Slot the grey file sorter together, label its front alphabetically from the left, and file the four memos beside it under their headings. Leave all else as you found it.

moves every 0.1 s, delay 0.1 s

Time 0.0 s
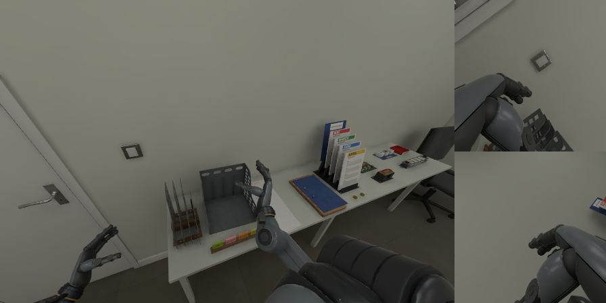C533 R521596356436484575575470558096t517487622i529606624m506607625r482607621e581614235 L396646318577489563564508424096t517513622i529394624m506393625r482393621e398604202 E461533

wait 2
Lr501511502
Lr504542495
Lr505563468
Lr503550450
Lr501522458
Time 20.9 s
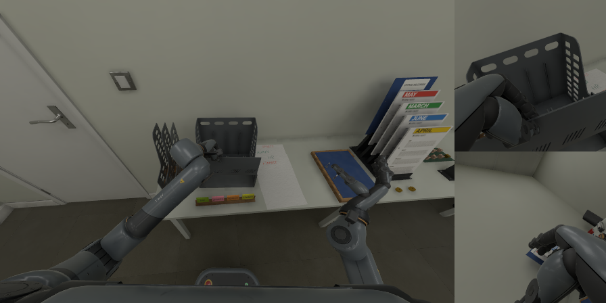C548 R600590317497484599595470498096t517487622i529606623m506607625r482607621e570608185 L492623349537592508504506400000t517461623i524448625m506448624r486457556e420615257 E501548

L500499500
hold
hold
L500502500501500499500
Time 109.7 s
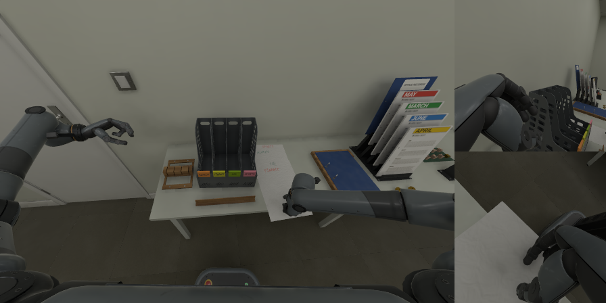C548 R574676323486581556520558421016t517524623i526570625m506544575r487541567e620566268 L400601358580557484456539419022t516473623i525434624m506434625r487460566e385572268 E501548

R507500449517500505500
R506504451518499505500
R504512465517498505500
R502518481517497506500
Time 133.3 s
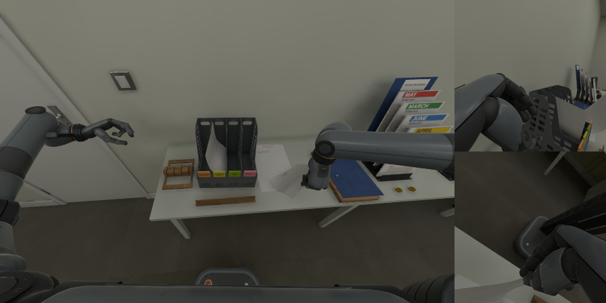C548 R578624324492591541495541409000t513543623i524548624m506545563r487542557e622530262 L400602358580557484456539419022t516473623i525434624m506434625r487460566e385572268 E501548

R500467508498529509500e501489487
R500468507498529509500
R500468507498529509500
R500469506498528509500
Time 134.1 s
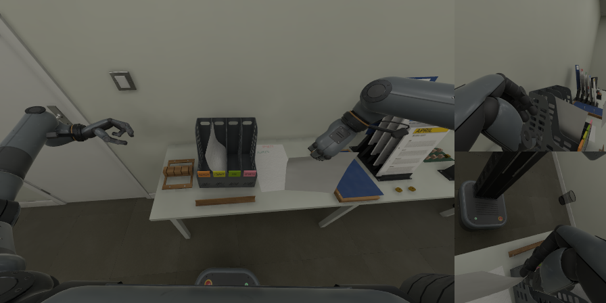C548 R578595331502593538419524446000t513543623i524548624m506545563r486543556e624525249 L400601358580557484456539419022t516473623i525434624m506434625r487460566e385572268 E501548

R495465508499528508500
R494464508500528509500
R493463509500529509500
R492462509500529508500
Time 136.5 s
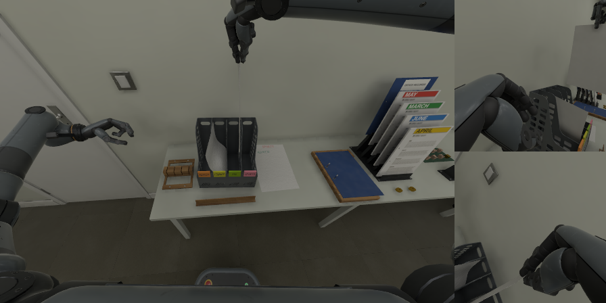C548 R510532362511597524445486582000t513543623i524548624m506545563r486543556e595506283 L400602358580557484456539419022t516473623i525434624m506434625r487460566e385572268 E501548

hold
hold
hold
hold
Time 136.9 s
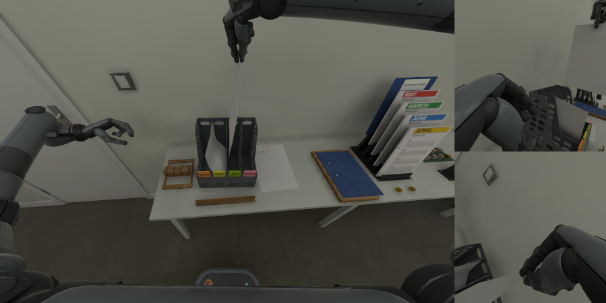C548 R509532362510597524445485582000t513543623i524548624m506545563r486543556e594506283 L400602358580557484456539419022t516473623i525434624m506434625r487460566e385572268 E501548

hold
hold
hold
hold
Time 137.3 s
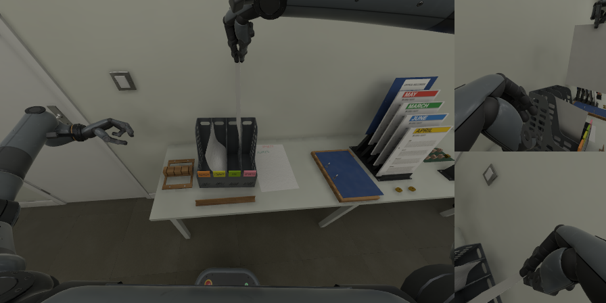C548 R509532362510597524445485582000t513543623i524548624m506545563r486543556e594506283 L400602358580557484456539419022t516473623i525434624m506434625r487460566e385572268 E501548

hold
hold
hold
hold
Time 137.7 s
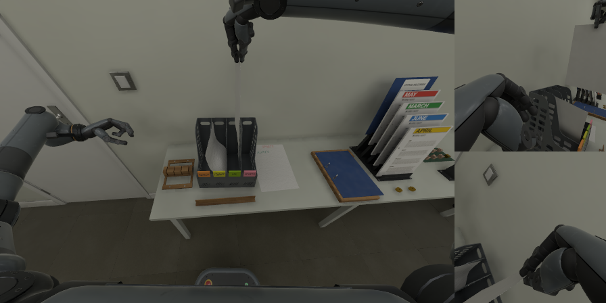C548 R510532362510597524445485582000t513543623i524548624m506545563r486543556e594506283 L400602358580557484456539419022t516473623i525434624m506434625r487460566e385572268 E501548

hold
hold
hold
hold
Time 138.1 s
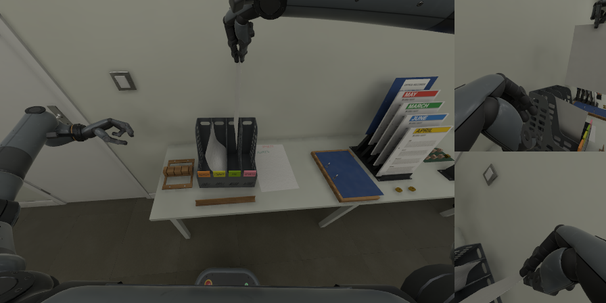C548 R510532362510597524445485582000t513543623i524548624m506545563r486543556e594506283 L400602358580557484456539419022t516473623i525434624m506434625r487460566e385572268 E501548

hold
hold
hold
hold
R500504503
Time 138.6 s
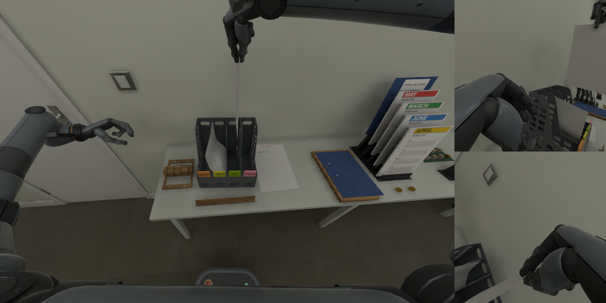C548 R510532362510597524445485582000t513543623i524548624m506545563r486543556e594506283 L400602358580557484456539419022t516473623i525434624m506434625r487460566e385572268 E501548

R499510508500499500500
R499520515501498500500
R499529522501498500500
R499535525
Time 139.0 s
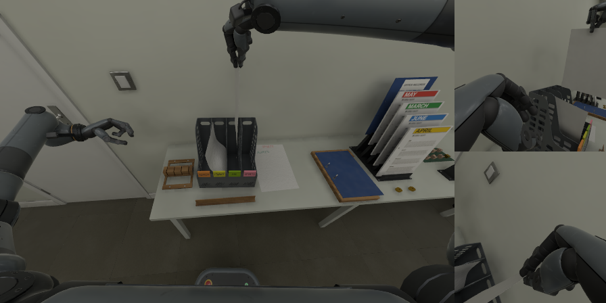C548 R509538366510596525443485581000t513543623i524548624m506545563r486543556e594508285 L400601358580557484456539419022t516473623i525434624m506434625r487460566e385572268 E501548

R499537525500499500500e494513513
R500537524e494513512
R500538522e494515513
R500541517e496518512
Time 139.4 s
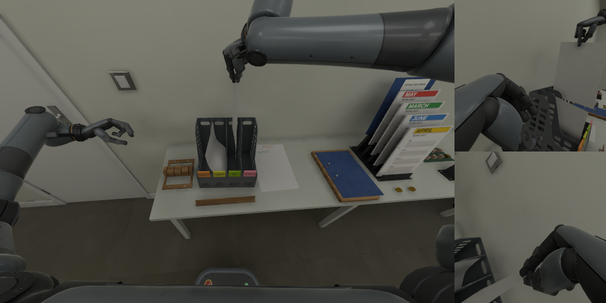C548 R509554377510596525442485580000t513543623i524548624m506545563r486543556e591513291 L400602358580557484456539419022t516473623i525434624m506434625r487460566e385572268 E501548

R500544512e499519510
R501547505e501519508
R501548501e503519506
R502549499
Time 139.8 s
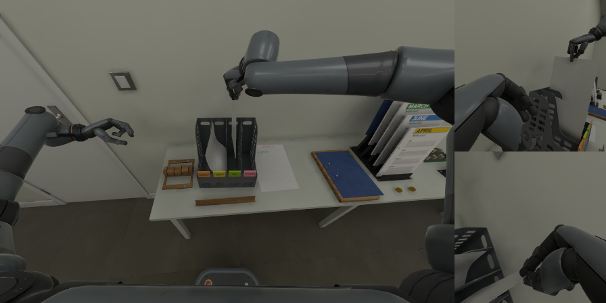C548 R509573382510596525442485580000t513543623i524548624m506545563r486543556e590521295 L400602358580557484456539419022t516473623i525434624m506434625r487460566e385572268 E501548

R504548499
R508549498
R511549498
R510543498e506522501
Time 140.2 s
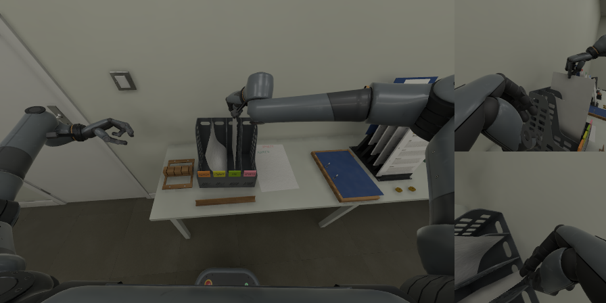C548 R511595381510596525442485580000t513543623i524548624m506545563r486543556e592532298 L400602358580557484456539419022t516473623i525434624m506434625r487460566e385572268 E501548

R506536498e502519502
R503530498e502517501
R503525499e501515501
R504515500
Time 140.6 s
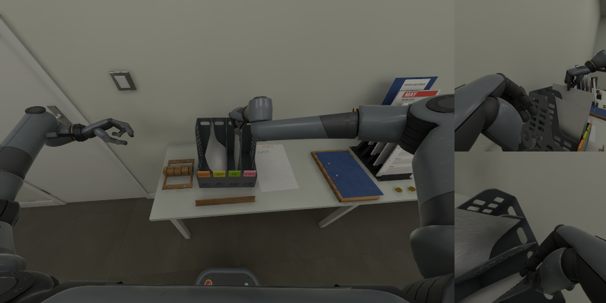C548 R514609381510596525443485580000t513543623i524548624m506545563r486543556e593540298 L400601358580557484456539419022t516473623i525434624m506434625r487460566e385572268 E501548

R506507500
hold
R502500499
hold
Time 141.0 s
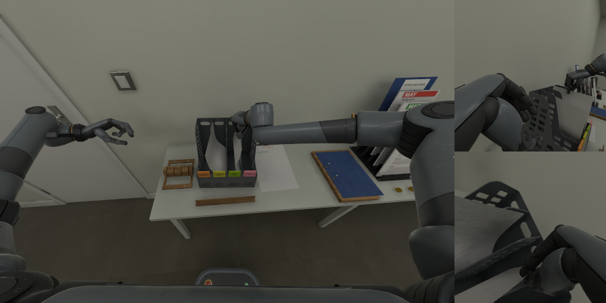C548 R515613381510596525443485580000t513543623i524548624m506545563r486543556e594543298 L400602358580557484456539419022t516473623i525434624m506434625r487460566e385572268 E501548

hold
hold
hold
hold
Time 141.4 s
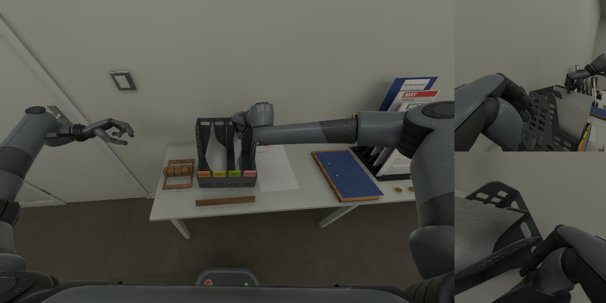C548 R516613381510596525443485580000t513543623i524548624m506545563r486543556e595543298 L400602358580557484456539419022t516473623i525434624m506434625r487460566e385572268 E501548

R500499500
R500498500t505508497i500493497m500499502r500500501
Rt504496500i501508501m500499506r500499505
Rt503484501i501512500m500499507r500497507
R500499499t504481501i502522502m500500506r500499505
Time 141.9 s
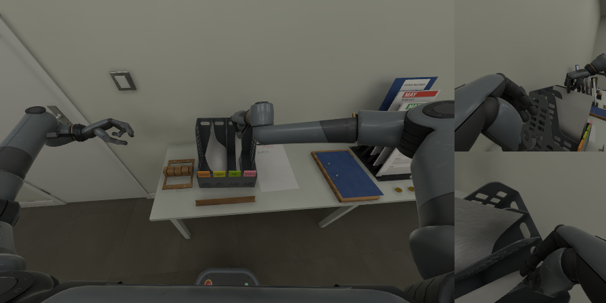C548 R516612381510596525443485580000t514541623i524551624m506544567r487542559e595543298 L400602358580557484456539419022t516473623i525434624m506434625r487460566e385572268 E501548

R500495499t502484500i501517500m500500506r500500506
R499482497t501493500i501508500r500500504
R499469495500499500500t500499500
R504463491500495498500m500500501
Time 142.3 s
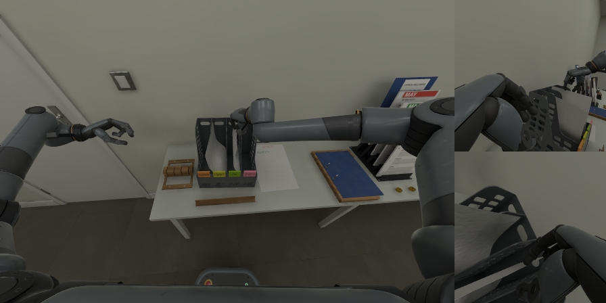C548 R515607380509596525442485580016t517523623i526569625m506544574r487540566e595541297 L400602358580557484456539419022t516473623i525434624m506434625r487460566e385572268 E501548

R511466488500490495500
R521478486501483492500e515472481
R529490485501477490500
R533495484501474489500
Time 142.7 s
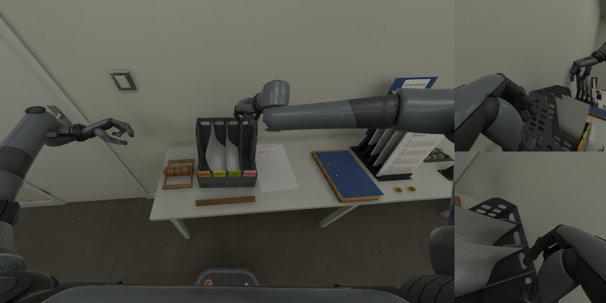C548 R522595375513595529427489568015t517525623i525569625m506544575r487540566e600530292 L401601358580557484456539419022t516473623i525434624m506434625r487460566e385572268 E501548

R533497484501474489500
R533500485501474489500
R533504486501474488500
R532509487501474488500
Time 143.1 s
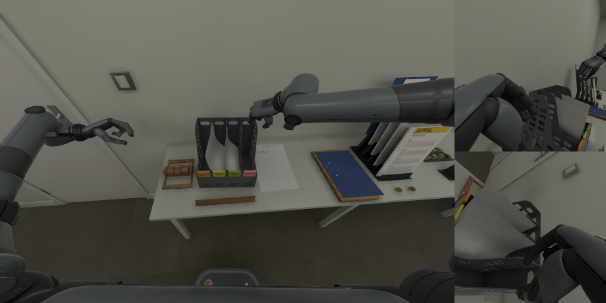C548 R536594368515592536406501534015t517525623i525569625m506544575r487540566e607521282 L400601358580557484456539419022t516473623i525434624m506434625r487460566e385572268 E501548

R531514488501474488500
R531520488501474488500
R531524489501474488500
R531527491501474488500
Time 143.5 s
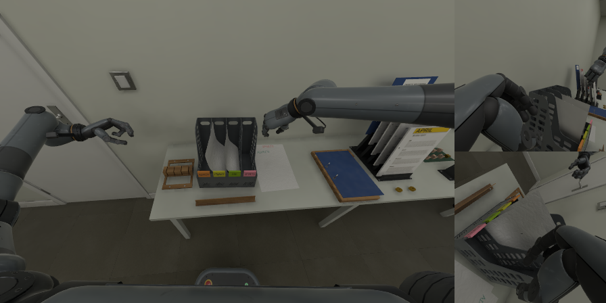C548 R549601363514588545402518497015t517525623i525569625m506544575r487540566e612523277 L400601358580557484456539419022t516473623i525434624m506434625r487460566e385572268 E501548

R529530491501473488500
R529531491501473488500e502509502
R529532492501474488500
R528532492501474488500
